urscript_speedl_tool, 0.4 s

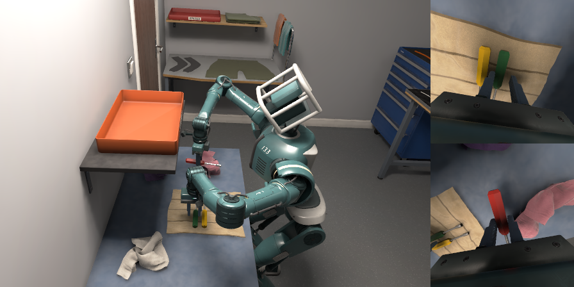R -26 926 1210, -1 100 -1, 19 1 98, 24. L -33 988 933, -1 100 -1, -100 -1 -1, 32. Base. Camera 1028, 3 56 83, 100 -6 0

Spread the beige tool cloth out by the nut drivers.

speedl(in_tool([-0.024, -0.037, 0.005, 0.00, 0.00, 0.72]), a=5) # right
rq_move(255) # right
speedl(in_tool([0.084, 0.070, -0.070, 0.00, 0.00, -0.02]), a=5) # left
rq_move(173) # left
set_base([0.000, 0.000, 0.000])
